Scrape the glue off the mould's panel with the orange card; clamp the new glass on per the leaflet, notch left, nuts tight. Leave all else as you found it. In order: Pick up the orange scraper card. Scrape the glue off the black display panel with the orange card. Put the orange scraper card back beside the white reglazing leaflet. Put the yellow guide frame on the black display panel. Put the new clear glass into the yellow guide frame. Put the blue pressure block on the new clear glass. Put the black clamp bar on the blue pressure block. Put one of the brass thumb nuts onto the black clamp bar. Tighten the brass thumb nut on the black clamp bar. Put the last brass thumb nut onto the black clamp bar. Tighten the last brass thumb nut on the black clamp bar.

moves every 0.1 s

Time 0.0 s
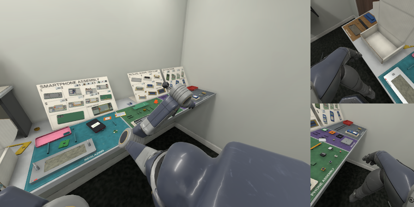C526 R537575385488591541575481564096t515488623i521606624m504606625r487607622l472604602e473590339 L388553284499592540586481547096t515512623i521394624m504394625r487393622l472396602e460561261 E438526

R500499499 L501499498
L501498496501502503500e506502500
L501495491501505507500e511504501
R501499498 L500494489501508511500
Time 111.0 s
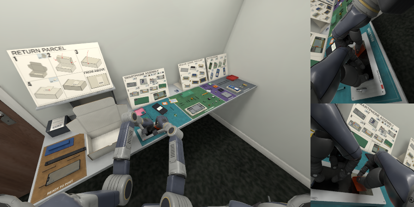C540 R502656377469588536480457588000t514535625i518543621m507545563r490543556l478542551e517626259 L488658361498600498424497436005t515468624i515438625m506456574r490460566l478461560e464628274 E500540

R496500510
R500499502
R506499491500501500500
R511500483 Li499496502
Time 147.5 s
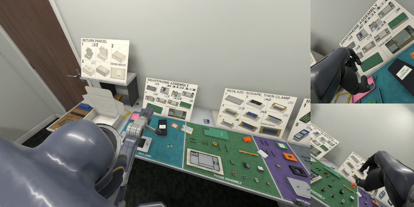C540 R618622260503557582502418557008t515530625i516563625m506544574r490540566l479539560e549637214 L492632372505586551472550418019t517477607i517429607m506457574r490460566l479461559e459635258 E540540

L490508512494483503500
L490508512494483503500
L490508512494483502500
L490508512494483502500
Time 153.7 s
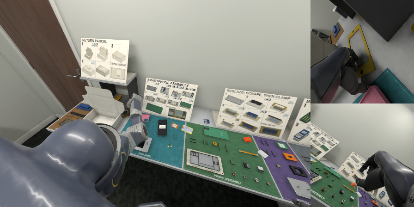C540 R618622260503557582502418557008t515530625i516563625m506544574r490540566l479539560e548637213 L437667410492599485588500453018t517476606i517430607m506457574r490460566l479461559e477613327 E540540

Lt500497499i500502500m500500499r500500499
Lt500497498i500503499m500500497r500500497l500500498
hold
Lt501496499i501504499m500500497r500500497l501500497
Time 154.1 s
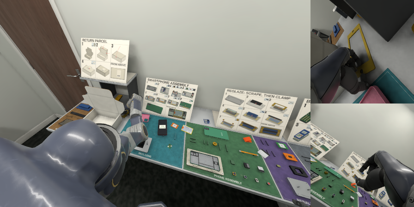C540 R618622260503557582502418557008t515530625i516563625m506544574r490540566l479539560e549637213 L437667410492599485588501453013t517472605i517432606m506456572r490460564l479461558e477613327 E540540

Lt501495499i501505499m500500497r500500497
Li501506499m500500497r500500497l501499498
Lt500494498i501507498m500500497r500500497l500499498
Lt500493498i501508498m500500497r500500497l500500498
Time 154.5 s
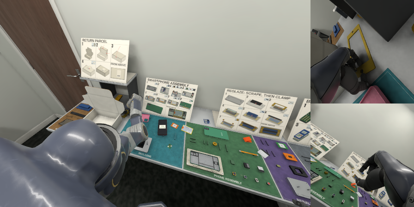C540 R618622260503557582502418557008t515530625i516563625m506544574r490540566l479539560e549637214 L437667410492599485588501453012t518472606i517432607m506456568r490460560l479460555e477613327 E540540

L501500499m500500497l500500498
L501499499m500500497r500499498l500499498
L501497498
L500495498m500499498r499499498l500499499
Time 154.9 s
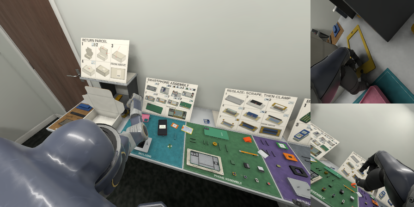C540 R618622260503557582502418557008t515530625i516563625m506544574r490540566l479539560e549637213 L438666410492598485588500453012t518472606i517433608m506456564r491459558l479459552e477613326 E540540

L499494499t500495498i501505498r499499499l500499499
L500493499t500497499i501503498
L500493499m500500501r500499500
L500493499l500500501
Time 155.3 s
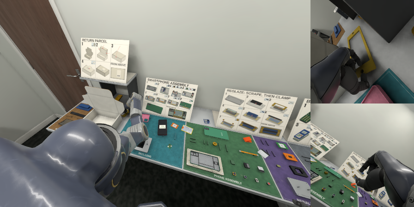C540 R618622260503557582502418557008t515530625i516563625m506544574r490540566l479539560e549637213 L437664410492598485588500453012t518472606i518433607m506455563r490458557l478458551e478613327 E540540

L500492499r500499501
L500492499t500497499i500503500m500500501
L500492499t500497499m500499500l501500500
L500491499t500498501i500503502m500501510r500502509l501503507
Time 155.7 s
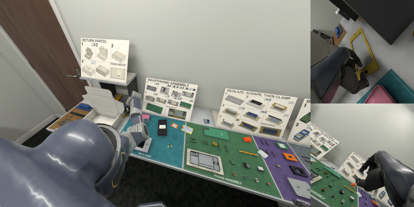C540 R618622260503557582502418557008t515530625i516563625m506544574r490540566l479539560e549637213 L437661410492598485588500453006t518468605i518437606m506455565r490458558l478458552e478613327 E540540

L500490499t500501501i500500501r500502508
L500490499t500498499i500503499m500501505r500501504l500501504
L500493499t500501500i500501500m500500502r500500502l500500502
Lt500498499i500504499m500500499r500500499l500499500
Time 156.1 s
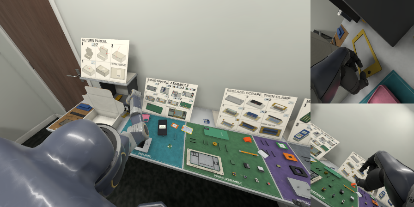C540 R618622260503557582502418557008t515530625i516563625m506544574r490540566l479539560e549637213 L437658410492598485588500453003t518466605i518439607m506457573r490460565l478461559e479613327 E540540

Lt500500501i500500501m500500501r500500501l500500501
Lt500498500i500501500l501500500
L498504498500501500500t500502501i500498500
L497508498500503500500t499507501i499493500
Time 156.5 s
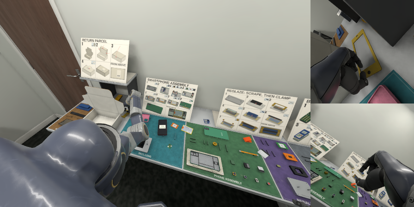C540 R618622260503557582502418557008t515530625i516563625m506544574r490540566l479539560e548637213 L437659410492598484588500452004t518467606i518439607m506457574r490460566l479461559e478613327 E540540

L497509498t499510501i498490500
L499508499t500509501i499492500
L500509499t500505500
L500509499
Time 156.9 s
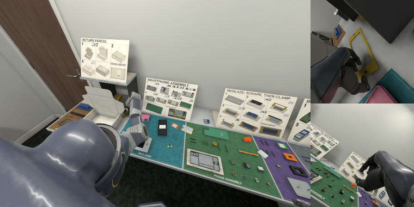C540 R618622260503557582502418557008t515530625i516563625m506544574r490540566l479539560e549637213 L437663410491598485587500451018t517477607i517430607m506457574r490460566l479461559e478614326 E540540

L500508499
L500507499
L499507499
L499506499
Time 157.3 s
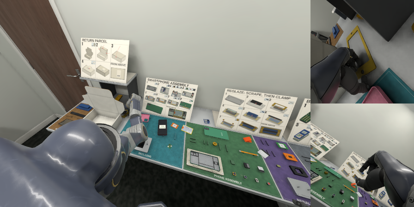C540 R618622260503557582502418557008t515530625i516563625m506544574r490540566l479539560e549637213 L436667410491598485587500451018t517477607i517430607m506457574r490460566l479461559e477614326 E540540

L500503498
Li500499501
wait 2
Lt501492500i501507501
Lt500496500i500501501
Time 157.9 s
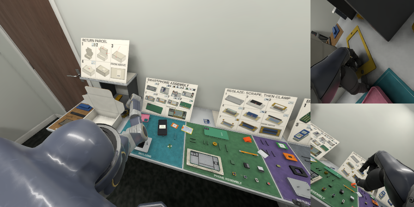C540 R618622260503557582502418557008t515530625i516563625m506544574r490540566l479539560e549637213 L436667410491599485587501451016t517475606i517431607m506457574r490460566l479461559e477614326 E540540

Lt500496498i500503499m500500498r500500498l500500499
Lt500498499i500502500m500500497r500500497l500500498
Li500503500m500500497r500500497l500500497
Lt500497500i500504500m500500497r500500497
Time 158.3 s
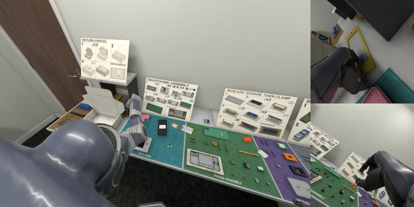C540 R618622260503557582502418557008t515530625i516563625m506544574r490540566l479539560e549637213 L436667410491599485587500451012t517472606i517433607m506457571r490460563l479461557e477614326 E540540

Lt501496499i501505499m500500497r500500497l500500498
Lt501495498i501506498m500500497r500500497l501499498
Lt501494498i501507498m500500497l501499498
L501501498t500493498m500500497r500499498l500499498
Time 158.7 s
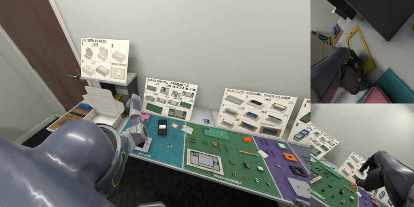C540 R618622260503557582502418557008t515530625i516563625m506544574r490540566l479539560e549637213 L436667410491599485587500451012t517472606i517433607m506457567r490460560l479460554e477614326 E540540

L501500498m500500497r500499498l500500498
L500499500501499499500i501508498m500499498r500499498l500499498
L499499504502498499500
L498500507503498498500m500499499r500499498l500499499
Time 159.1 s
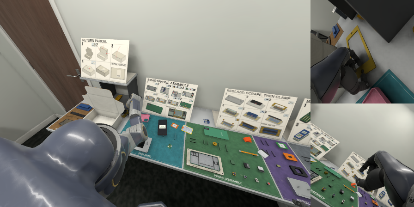C540 R618622260503557582502418557008t515530625i516563625m506544574r490540566l479539560e549637213 L436667411492599486588500452012t517472607i517433608m506456564r490459558l479459552e476614327 E540540

L497500508504497498500t500495498i501505498m500499499l500499499
L497500508504497498500t500497499i500503499r499499499
L497500508503497498500t501496498i501504498
L497500507503497498500t501497499i501503499m500500501r500500501l500501501
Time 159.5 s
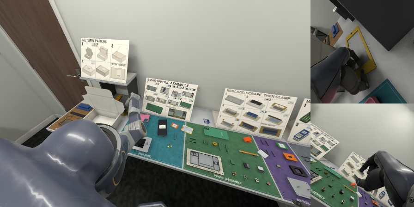C540 R618622260503557582502418557008t515530625i516563625m506544574r490540566l479539560e549637213 L435667415496600491590500456013t517472606i517433607m506455563r490458556l478458551e475611330 E540540

L497500507504497498500
L498500505503498499500
L499500502502499500500t500496499i500503499
hold
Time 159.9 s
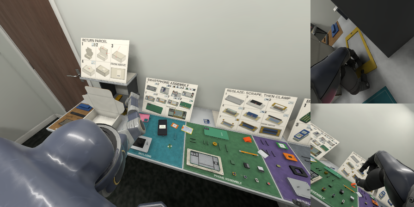C540 R618622260503557582502418557008t515530625i516563625m506544574r490540566l479539560e549637213 L435667418498600495591500459013t518472606i518434607m506455564r490458557l478459552e474609331 E540540

Lt500495498i500504498
Li501505498m500500499r500499499l501499499
L500499499t501493498i501506498
L500498499t501494498i501505498
L500497499t501495498
L500496499t500497499i500503499
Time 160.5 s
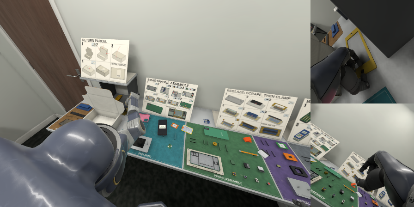C540 R618622260503557582502418557008t515530625i516563625m506544574r490540566l479539560e549637213 L435666418498600495591500459013t518472606i518433607m506455563r490457556l479458551e474609331 E540540

L500495499m500500501r499500501l500501501
L500494499
L500493499t500496499
L500493499
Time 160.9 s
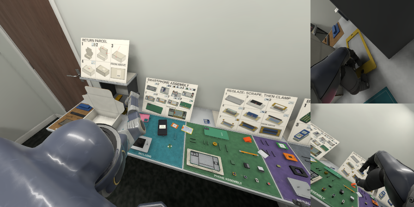C540 R618622260503557582502418557008t515530625i516563625m506544574r490540566l479539560e549637213 L435665418498600495591500459013t517472606i517433608m506455564r489457557l478459552e474609331 E540540

L500493499
L500492498
L500491498
L500492499t500497499i500503499
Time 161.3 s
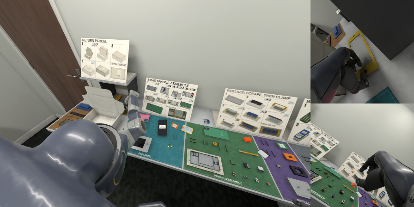C540 R618622260503557582502418557008t515530625i516563625m506544574r490540566l479539560e549637213 L435662418497600495591500459008t518469606i518436607m506455564r489457557l478459552e475609331 E540540

L500491499t500500501i500502501m500501510r501503509l501502507
L500490499t500500501i500500501
L500490499t501500500i500502500m500501507r500501506
L500490499t500499500i500502500l500500502
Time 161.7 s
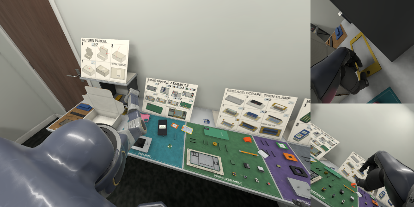C540 R618622260503557582502418557008t515530625i516563625m506544574r490540566l479539560e549637213 L435658418498600495591500459005t518468606i518438607m506456574r490460566l479461559e475609331 E540540

Lt500498499i500502499
Lt500500501i500500501
L500499498t500499500i500501500
Lt500496498i501504498m500500498r500500498l500500498
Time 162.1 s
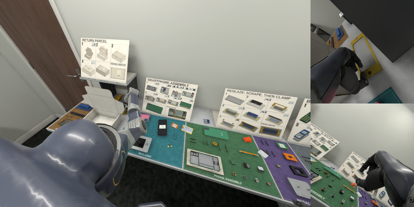C540 R618622260503557582502418557008t515530625i516563625m506544574r490540566l479539560e549637213 L435656418498600496591500459003t518466606i518439607m507457574r490460566l479461560e475609331 E540540

Lt499500500i500501500m500500501r500500501l501500500
L500500499t500508503i499493501r500500501
L499502500500501500500t499516501i498484501r500500501l500500501
L498504500500502500500t499511499
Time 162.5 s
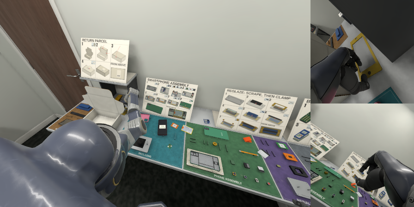C540 R618622260503557582502418557008t515530625i516563625m506544574r490540566l479539560e549637213 L434657418498600495591500458018t517476607i517430608m507457575r490460566l479461560e475608331 E540540

L499506500t499508500
L500507499t500503500
L500506499t500502500
L499507498
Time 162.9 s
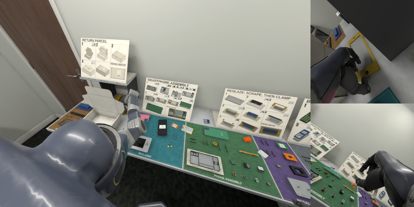C540 R618622260503557582502418557008t515530625i516563625m506544574r490540566l479539560e549637213 L434661418497600495590500457024t517481606i517425607m507457575r490460566l479461560e475609331 E540540

L499506499
L500507499
L500507499
L500507498
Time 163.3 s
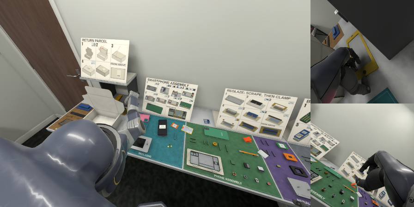C540 R618622260503557582502418557008t515530625i516563625m506544574r490540566l479539560e549637213 L434664418497600495591500457024t517481606i517425607m507457575r490460566l479461560e474609331 E540540

L500506499
L500505499
L500504499
L500504498
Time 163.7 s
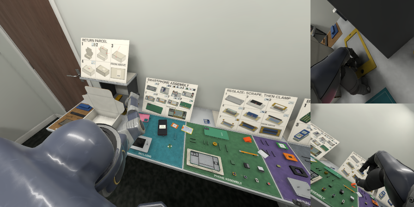C540 R618622260503557582502418557008t515530625i516563625m506544574r490540566l479539560e549637213 L434667418497600495590500457024t517481606i517426607m507457575r490460566l479461560e473609331 E540540

L500502498
hold
hold
Lt500495500i500505501
Lt501489500i501511501
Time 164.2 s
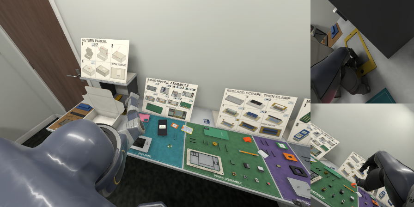C540 R618622260503557582502418557008t515530625i516563625m506544574r490540566l479539560e549637213 L434667418497600496591501457020t517478606i517428607m507457575r490460566l479461560e473609331 E540540

Li501511501
Lt501492500
Lt500499500i500501500
Lt500502498i501503498m500500498r500500499l500500499
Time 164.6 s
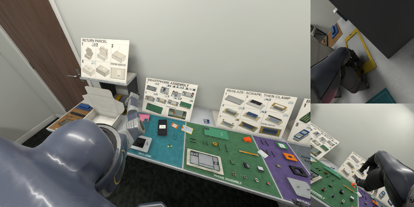C540 R618622260503557582502418557008t515530625i516563625m506544574r490540566l479539560e549637214 L434667419497600496591501458012t517472607i517433608m507457575r490460566l478461560e473609331 E540540

Lt500500498i501507497m500500497r500500497l501500497
Lt500497498i501507497m500500497
Li501506498m500500497r500500497l501499497
Lt500494498i501509498m500500497r500500497
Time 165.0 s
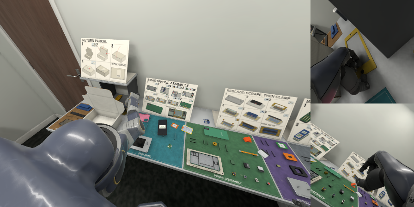C540 R618622260503557582502418557008t515530625i516563625m506544574r490540566l479539560e548637213 L434667418497600496590501457013t517473606i518434607m507457570r490460563l479460556e473609331 E540540

Lm500500497r500500497l501500498
Lm500500497r500500497l500500498
hold
Lm500500497r500499497l500500498
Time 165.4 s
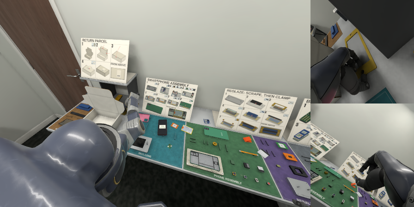C540 R618622260503557582502418557008t515530625i516563625m506544574r490540566l479539560e549637214 L434667419497600496590501457012t517474607i517435608m507457567r490460559l479460554e473609331 E540540

L500500498
L500499498m500500497r500499498l500499498
L500497499
L500495499
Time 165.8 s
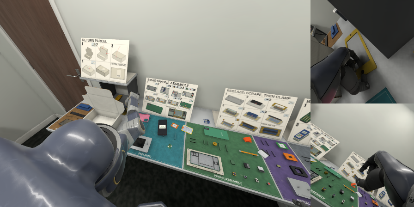C540 R618622260503557582502418557008t515530625i516563625m506544574r490540566l479539560e549637213 L434666418497600495590500457012t517474607i517435608m507457564r490459557l478459552e473609331 E540540

L500494499t500494496m500499499r500499499l500499499
L501494498
hold
L500498499t500494497i502509495m500499500r499499499
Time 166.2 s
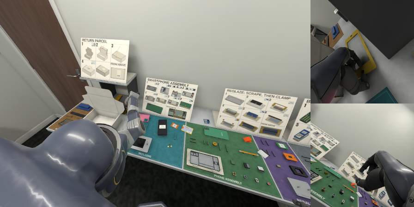C540 R618622260503557582502418557008t515530625i516563625m506544574r490540566l479539560e549637213 L434665418498600495590500457013t517473607i517435609m507456563r490458556l478458551e474609331 E540540

hold
hold
hold
L500497499
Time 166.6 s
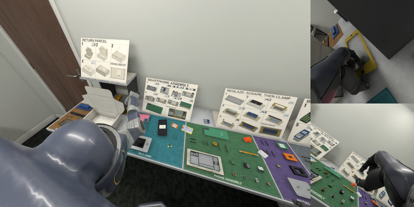C540 R618622260503557582502418557008t515530625i516563625m506544574r490540566l479539560e549637213 L434665418498600495590500457013t518473607i518435608m507455563r490457556l478458551e474609331 E540540

L500496499
L500495499
L500495498
L500496498
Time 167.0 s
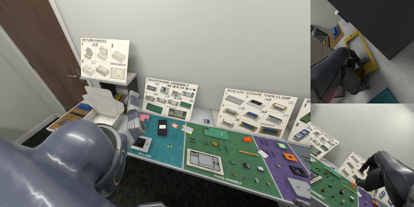C540 R618622260503557582502418557008t515530625i516563625m506544574r490540566l479539560e549637213 L434663418498600495590500457013t518473607i518435608m507455563r490457556l478458551e474609331 E540540

L500496498
L500495499
L500494499
L500494499
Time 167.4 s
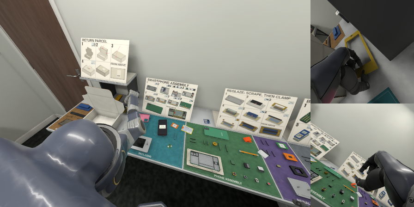C540 R618622260503557582502418557008t515530625i516563625m506544574r490540566l479539560e549637213 L434661418498600495591500457013t518473607i518435608m507455563r490457556l478458551e474609331 E540540

L500494499
L500494499
L500493498
hold
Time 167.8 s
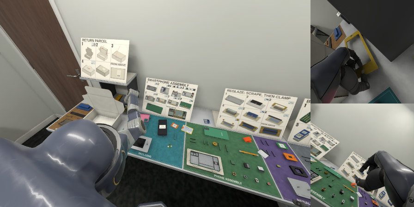C540 R618622260503557582502418557008t515530625i516563625m506544574r490540566l479539560e549637213 L434659418498600495590500457013t518473607i518435608m507455563r490457556l478458551e475609331 E540540

hold
hold
hold
L505494497500498500500
L512489494500497500500
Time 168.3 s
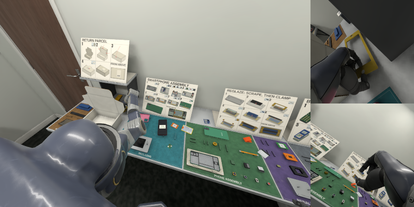C540 R618622260503557582502418557008t515530625i516563625m506544574r490540566l479539560e549637213 L435659418498600495591500459013t518473607i518435608m507455563r490457556l478458551e475609331 E540540

L519488492500496500500
L523490491500495500500
L527491490500495500500
L530492489500496500500
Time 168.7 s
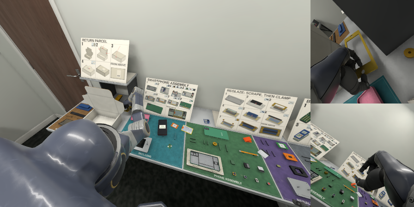C540 R618622260503557582502418557008t515530625i516563625m506544574r490540566l479539560e548637213 L445654414498600495594500465013t518473607i518435608m507455563r490457556l478458551e481610329 E540540

L534493487500497500500
L537493486
L538493484
L539492483500501500500
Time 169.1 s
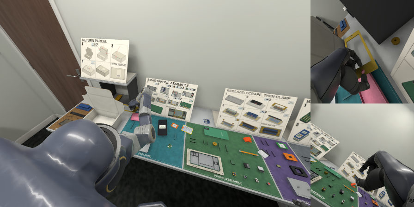C540 R618622260503557582502418557008t515530625i516563625m506544574r490540566l479539560e548637213 L461652409498600495595500467013t518473607i518435608m507455563r490457556l478458551e488613324 E540540

L540491482500502500500
L540490481499503500500
L539489480499503500500
L537489478500503500500
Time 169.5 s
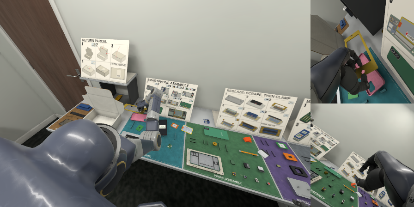C540 R618622260503557582502418557008t515530625i516563625m506544574r490540566l479539560e548637213 L478648401498600495593500464013t518473607i518435608m507455563r490457556l478458551e495616317 E540540

L532489477502504499500e514508480
L528489476504504499500
L526488475505504499500
L523489476505504499500
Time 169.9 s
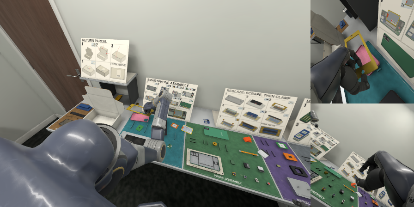C540 R618622260503557582502418557008t515530625i516563625m506544574r490540566l479539560e548637213 L492643391499600501591502458013t518473607i518435608m507455563r490457556l478458551e499621307 E540540

L513493484503502499500
hold
hold
L499500501
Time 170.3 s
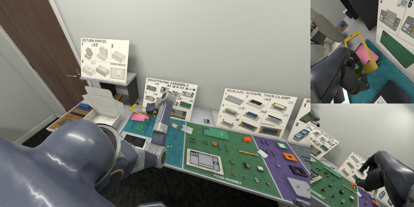C540 R618622260503557582502418557008t515530625i516563625m506544574r490540566l479539560e548637213 L495641387500600504590502457013t518473607i518435608m507455563r490457556l478458551e499622304 E540540

hold
B497493504
B493480510
B488467516
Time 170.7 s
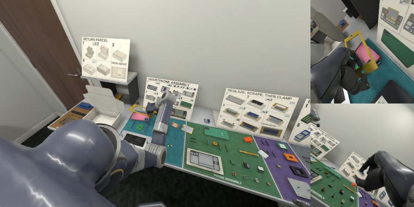C541 R618621259503558582502418558008t515530625i516563625m506544574r490540566l479539560e549637211 L496642386500600503590501457013t518473607i518435608m507455563r490457556l478458551e501622302 E540540

B485457521
B482449525
B480444527
B480444527
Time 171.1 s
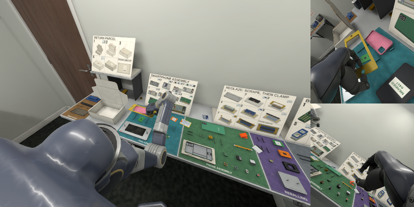C540 R618622260503557582502418557008t515530625i516563625m506544574r490540566l479539560e548637214 L495641387500600504590502457013t518473607i518435608m507455563r490457556l478458551e499622304 E540540

L499500500 B482449525
B485456522
B489466517
B493479510
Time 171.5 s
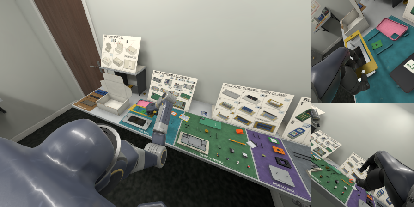C540 R618622261503557582502418557008t515530625i516563625m506544574r490540566l479539560e548637215 L495641388499600504590502457013t518473607i518435608m507455563r490457556l478458551e499622306 E540540

hold
hold
hold
hold
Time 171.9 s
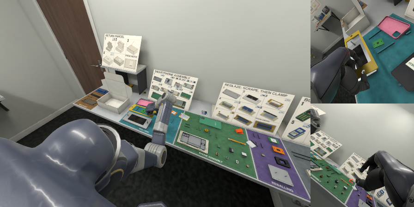C540 R618622260503558582502418558008t515530625i516563625m506544574r490540566l479539560e549637213 L495642387500600503590502457013t518473607i518435608m507455563r490457556l478458551e500622304 E540540

hold
hold
hold
hold
